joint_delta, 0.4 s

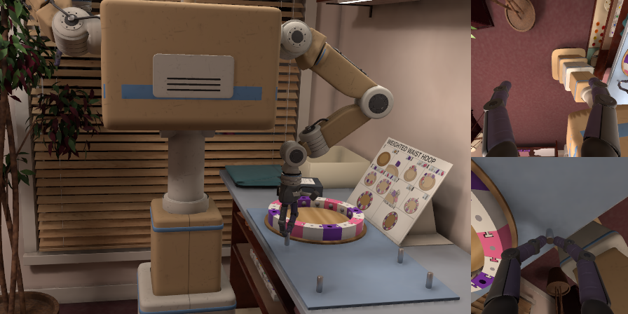R joints -11 62 -73 123 -7 -60 -49, 28 -307 827, 0 1 -100, -73 68 1, 9, tips 0 -12 146, 0 13 147. L joints 147 40 -112 121 -84 44 -105, 297 280 1288, 0 0 -100, 0 -100 0, 126, tips 0 75 146, 0 -74 147. Torso joints 664. Base. Camera -1326 162 1390, 95 -21 -23, -21 -98 4

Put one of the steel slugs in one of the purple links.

R648530503614111471869491t500513494i500480491 L498500499499501498499500 B500500500
